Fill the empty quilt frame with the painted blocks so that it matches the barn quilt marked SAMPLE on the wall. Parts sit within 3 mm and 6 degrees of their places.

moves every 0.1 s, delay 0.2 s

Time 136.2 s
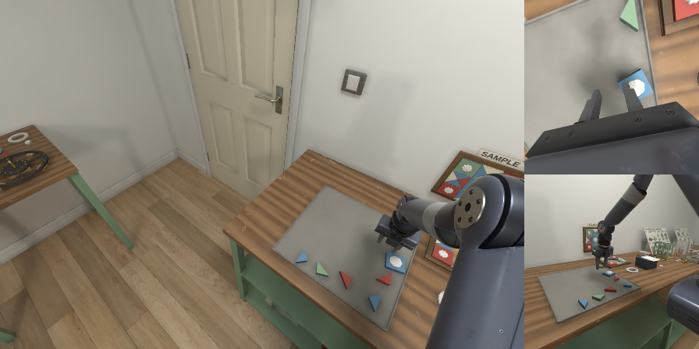C545 R600683346511599512578499438040e575560288

R438500493496500504500
R437500492497500503500
R437499492497499503500
R438499492497499504500
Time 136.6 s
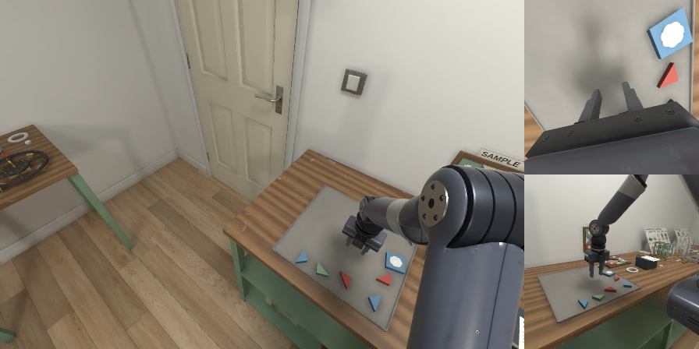C545 R573683344506600507578499438040e562557289

R439500493497500504500
R443501493497500503500
R451503494498500503500
R468504496499500502500
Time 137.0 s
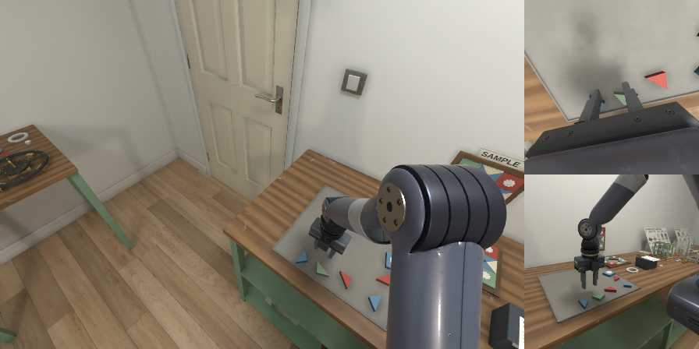C545 R546683341502600502579500438040e548555289

R484503498
R494501499
R499500499500499501500
hold
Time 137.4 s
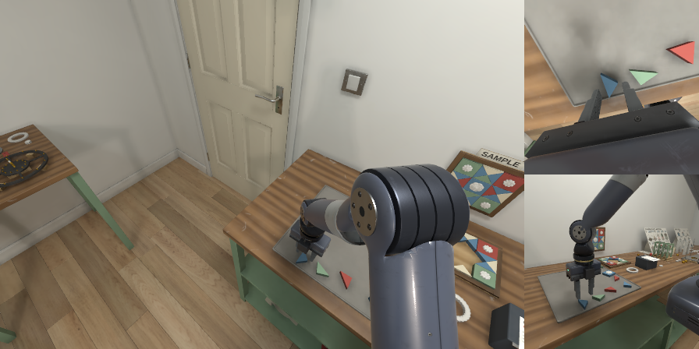C545 R534684339501600501579500438040e540556290

hold
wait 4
R501499500
hold
hold
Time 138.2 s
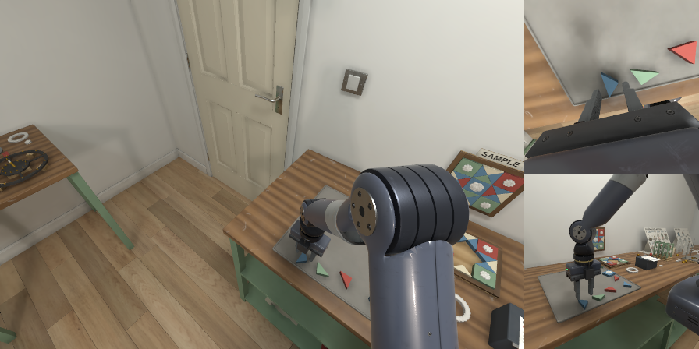C545 R534684339500600500579500439040e540556290

hold
R500504499
R500509499499501500500
R501513499
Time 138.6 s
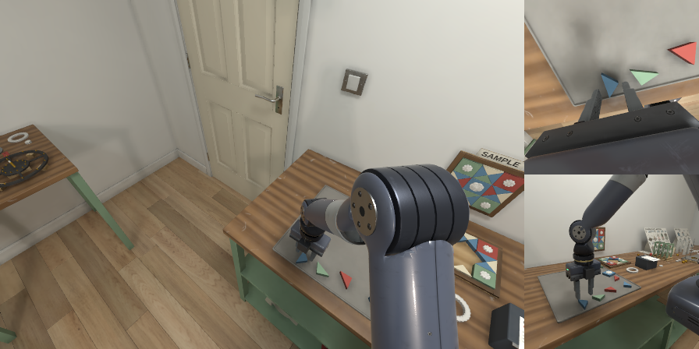C545 R534685340500600501579500439040e540556290

R501514499
R500510500
R500506500
hold
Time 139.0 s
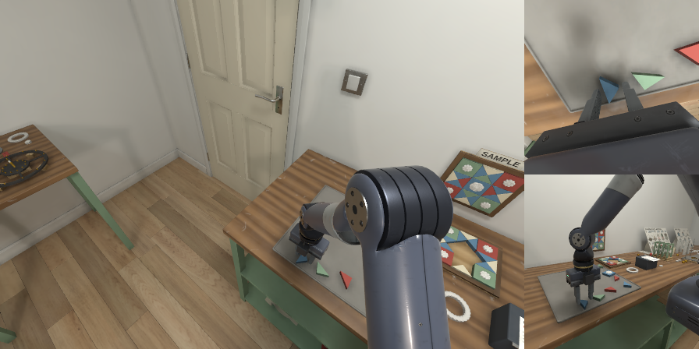C545 R534690339500600499579499438040e540560293

R501500499500500500483
hold
hold
R500499499
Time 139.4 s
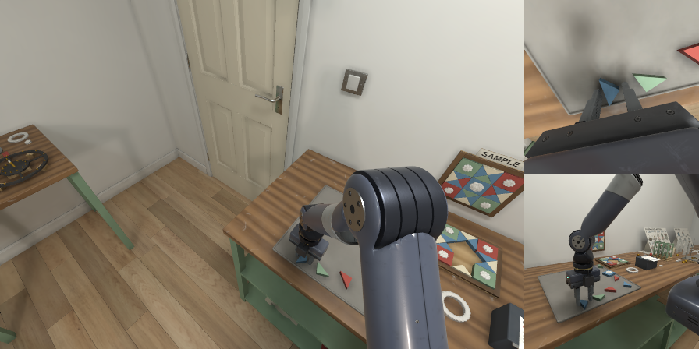C545 R534691340500600499579499438034e540561294

R500498499
R500495499
R501490499501500500495
R503482499
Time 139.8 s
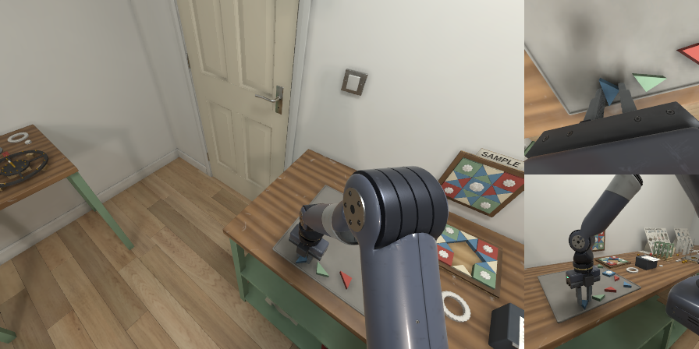C545 R534691340500600499579499438027e540561294

R509477498
R523482498
R538491498
R550497498
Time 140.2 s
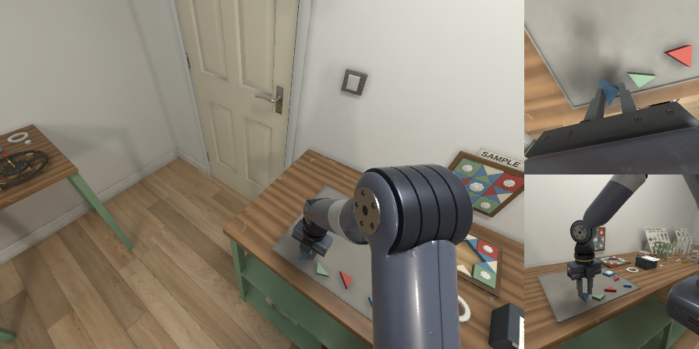C545 R537683339500600500579500438027e541556290

R557499498
R559500498
R561500498
R560499497
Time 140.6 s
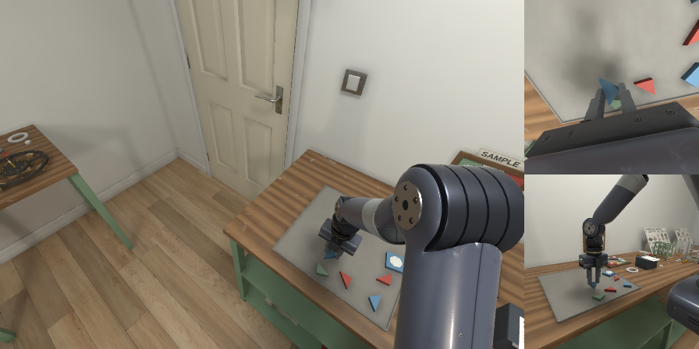C545 R559682339499600500579500438027e552555289

R560499497
R561499497
R561499498
R560499498
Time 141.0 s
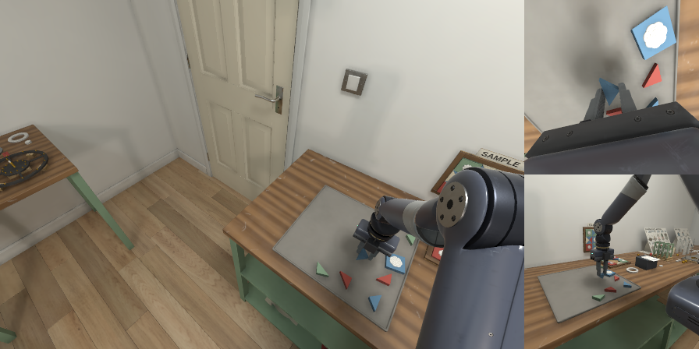C545 R585682338499600500579501438027e567557288

R560499498
R560499497
R559499497
R559499497
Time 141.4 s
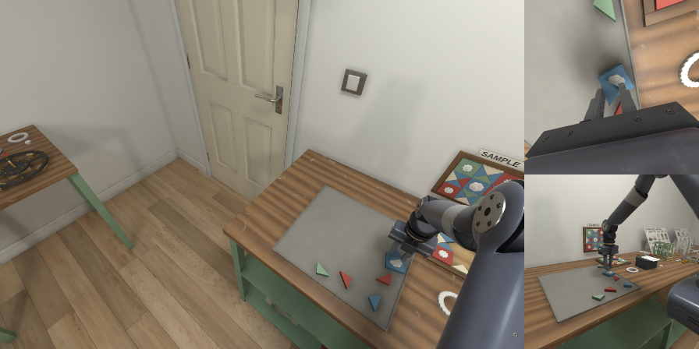C545 R612682338499600500579501438027e581562286

R558499498
R560499498
R558500497500501499500
R553502497
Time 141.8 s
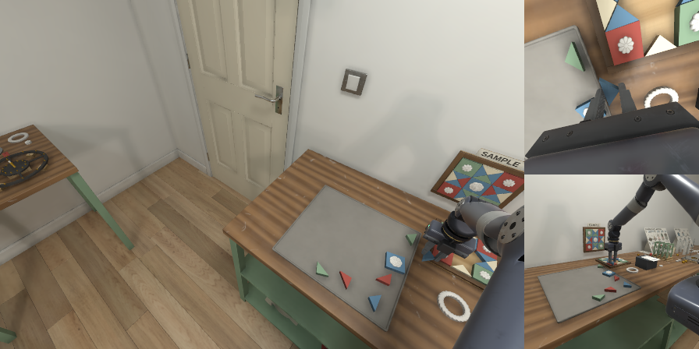C545 R638682337499600500579501438027e594570285

R545504498
R531505499
R516505499
R505502499
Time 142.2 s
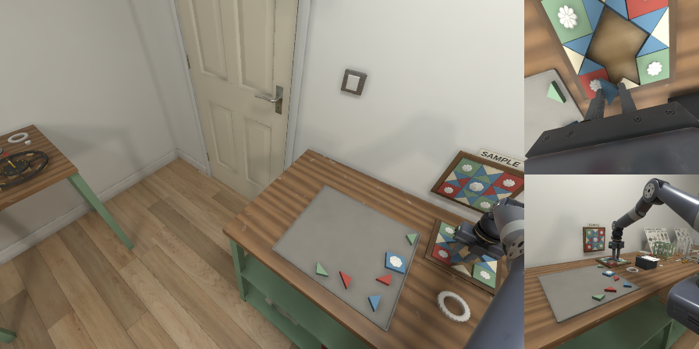C545 R659684336500600500578500438027e606583284

hold
hold
hold
hold
R499499500
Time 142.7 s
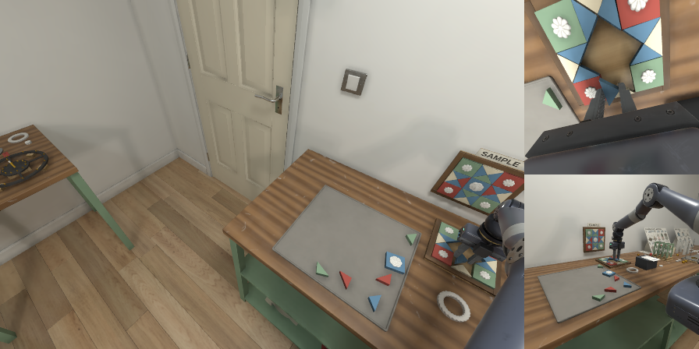C545 R662685336500600500578500438027e608586284

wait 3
R500501499500500501500
R500503500501499503500
R501504500502499504500
R501504499
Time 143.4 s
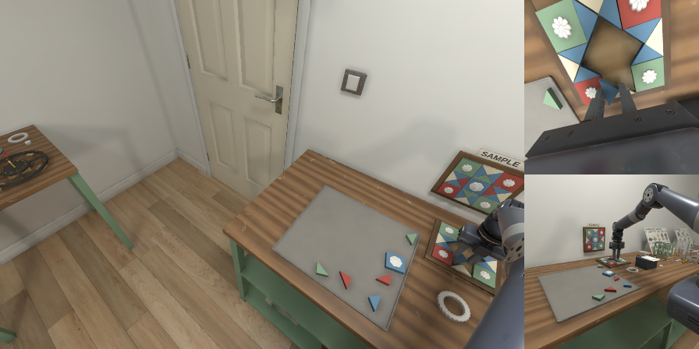C545 R662685336499600500578500438027e608587284

R501504499
R500505499500500501500
R500504499
R500503499
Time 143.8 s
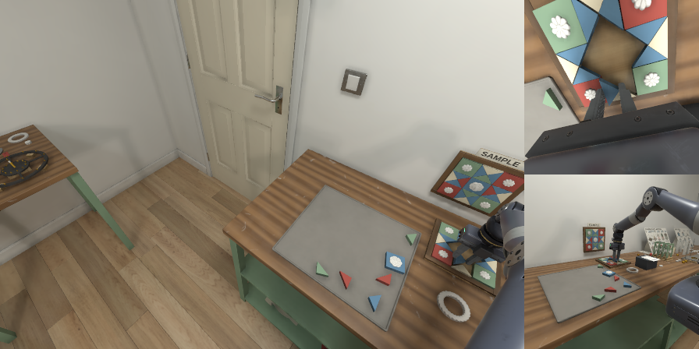C545 R662687337496600502579504438027e610589284

R500502499
R498503499
R497503498
R497501498
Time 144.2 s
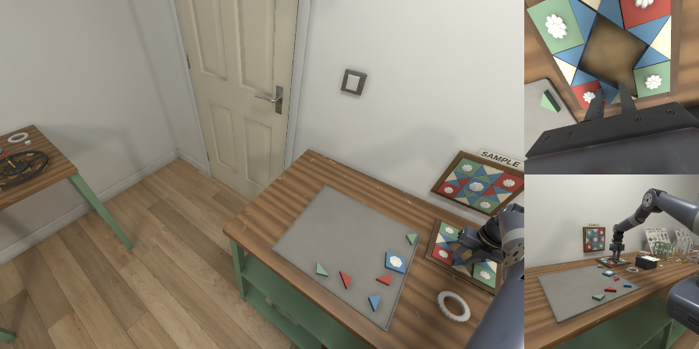C545 R662689336495600502579505438027e610591284

R498500498500500500510
R499499499500500500506
hold
hold
